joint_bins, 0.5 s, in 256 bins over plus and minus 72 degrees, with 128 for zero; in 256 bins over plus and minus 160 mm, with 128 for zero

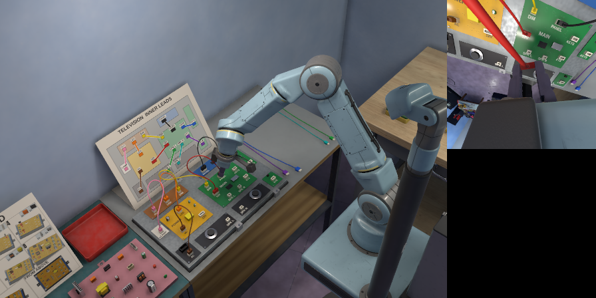R joints 1 32 31 110 -37 37 6, 533 194 167, 19 12 -98, 51 -86 0, 20. Torso joints 573. Base. Camera -267 877 1343, 53 -46 -71, -71 -70 -7

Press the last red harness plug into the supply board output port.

86 127 91 135 109 96 200 0 128 128 128 128
